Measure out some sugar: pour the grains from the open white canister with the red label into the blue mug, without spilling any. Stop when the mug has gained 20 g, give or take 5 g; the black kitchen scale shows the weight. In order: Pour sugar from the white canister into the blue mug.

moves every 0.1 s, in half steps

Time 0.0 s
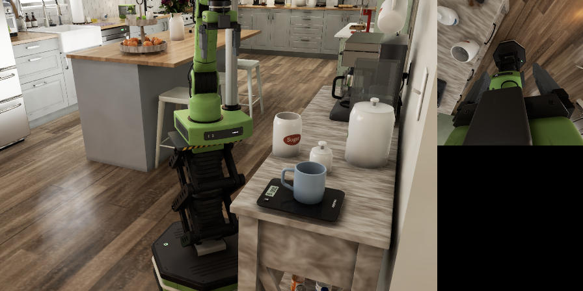C523 R501553550500600500407500464094e491518610

R499498502500500500460
R505504505500504500460
R516512506501512498460
R531526509501522498500
R545536513503532497471
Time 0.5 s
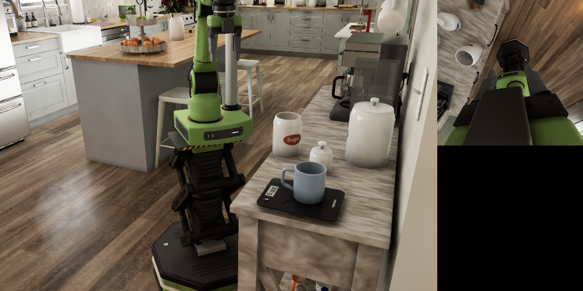C523 R506557551501600501403501475057e492517611

R558546516505540497500
R568554518505546495500
R575560518505548495500
R573560520505550495500
R573560519505550495500
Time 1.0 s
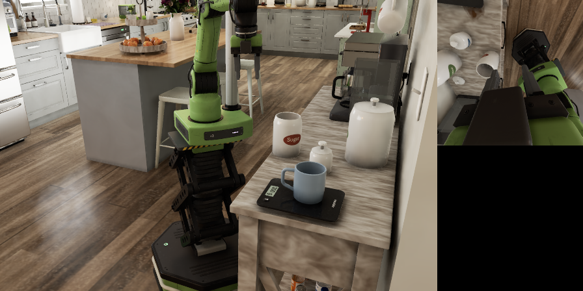C523 R525573555506600505402505519049e495518611

R573560519505550495500
R575560518505550495500
R577560518504550493500
R577558518504550493500
R576558516506550492500
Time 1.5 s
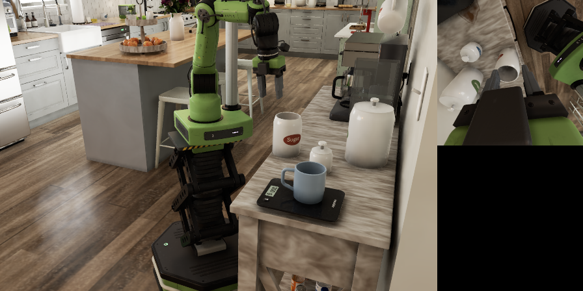C523 R546589559513599505421507561049e494522600

R572556517507548494500
R566552516505544495500
R555542513503536495500
R540530510503528495500
R524518506501516496500
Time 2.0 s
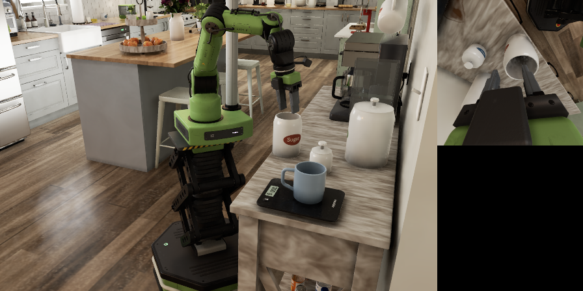C523 R560601562518598504446506584049e498529590

hold
hold
hold
R498498500500500500500
R502498500
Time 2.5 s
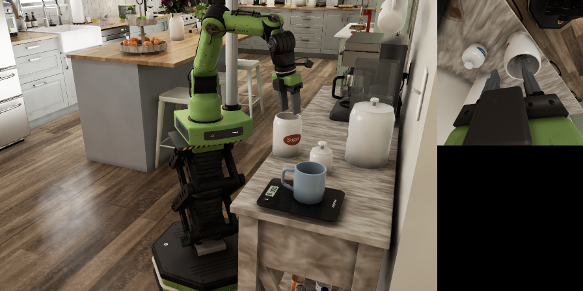C523 R561602562518598503447507584049e499530590

R514504497
R526514496
R526536496
R520558497
R511570501
